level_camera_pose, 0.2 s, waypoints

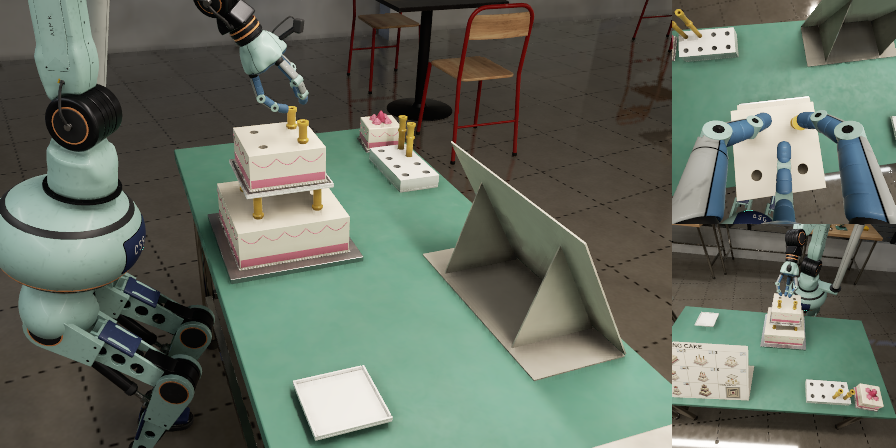R -79 444 1291, 54 84 8, -23 24 -94, 36, tips 0 -25 146, 22 13 146, -23 14 147. Base. Camera 779, 1 50 87, 100 -1 0
R480611573554584508477524406036t500500500i500500500m500500500 B500500500

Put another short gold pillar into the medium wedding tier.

R489610583552584515486526404035t500499500m501499500
